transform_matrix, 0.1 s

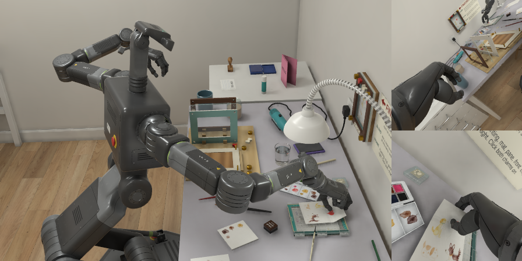R 566 -476 28, 8 -3 -100, 93 -36 9, 20, tips 16 33 122, 23 68 125, 6 67 124, -10 40 60, -21 40 54. L 259 441 218, 22 -20 -96, -71 64 -29, 22, tips 15 -28 124, 24 -65 125, 6 -65 125, -10 -41 66, -21 -39 60. Base. Camera -269 -1452 1117, 29 80 -53, 93 -37 -5
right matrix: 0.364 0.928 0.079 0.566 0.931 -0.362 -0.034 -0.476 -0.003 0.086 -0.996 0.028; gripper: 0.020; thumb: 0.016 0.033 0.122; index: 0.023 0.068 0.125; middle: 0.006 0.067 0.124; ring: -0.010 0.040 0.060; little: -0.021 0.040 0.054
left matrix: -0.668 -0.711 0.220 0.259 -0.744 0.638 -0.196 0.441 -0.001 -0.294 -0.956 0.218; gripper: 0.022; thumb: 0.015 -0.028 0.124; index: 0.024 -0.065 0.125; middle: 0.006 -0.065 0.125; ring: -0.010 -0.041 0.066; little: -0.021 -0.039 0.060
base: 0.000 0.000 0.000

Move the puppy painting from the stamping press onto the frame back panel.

right matrix: 0.364 0.926 0.101 0.563 0.931 -0.363 -0.038 -0.475 0.001 0.108 -0.994 0.029; gripper: 0.013; thumb: 0.016 0.036 0.122; index: 0.023 0.065 0.124; middle: 0.006 0.064 0.123; ring: -0.010 0.041 0.057; little: -0.021 0.040 0.053
left matrix: -0.668 -0.711 0.219 0.258 -0.744 0.638 -0.197 0.441 0.000 -0.295 -0.956 0.217; index: 0.023 -0.065 0.125
